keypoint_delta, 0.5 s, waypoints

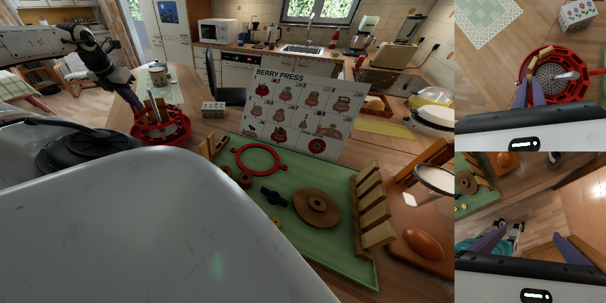R 369 124 -181, 0 100 0, 53 0 -85, 128. L -364 310 587, 9 93 37, 97 0 -23, 11. Base. Head 58 44. Camera 471, 0 69 72, 100 0 0

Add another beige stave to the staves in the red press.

R500500500 L500500500515500496485500503 B500500500 E499500
